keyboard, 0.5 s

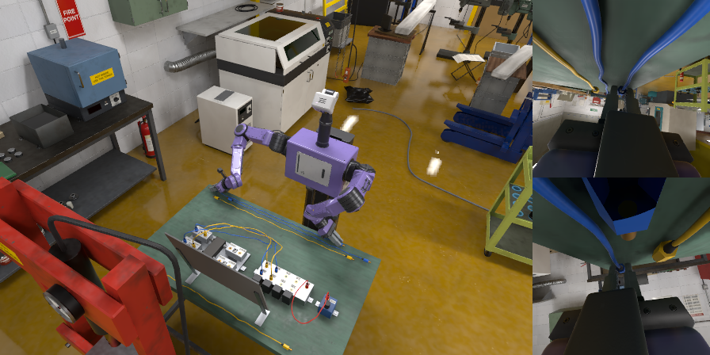R -290 1376 1535, -68 62 39, -50 0 -87, 15. L 405 1376 1135, 68 61 -40, 50 0 86, 15. Base. Camera 2244, 1 64 77, 100 -2 0

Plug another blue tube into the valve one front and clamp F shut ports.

R> d4 r23 s24 k3 e2 l2 x14 L> a10 r18 s12 q1 j3 x15
